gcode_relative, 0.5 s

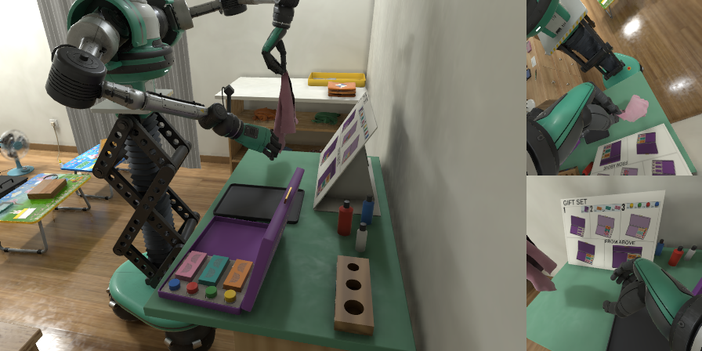R 433 -187 952, 12 66 -74, 98 -17 0, 45, tips 15 17 125, 21 77 125, 4 77 125, -13 77 122, -27 79 109. L 486 53 1144, 42 0 -91, 91 -3 42, 0, tips 9 -42 124, 20 -47 124, 4 -53 127, -13 -47 122, -27 -49 110. Base. Camera 499 -1200 1358, -6 89 -45, 100 6 -2

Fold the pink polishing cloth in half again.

T1 G91 G1 X0.0 Y0.0 Z0.0 A0.0 B0.0 C0.0 S44.7
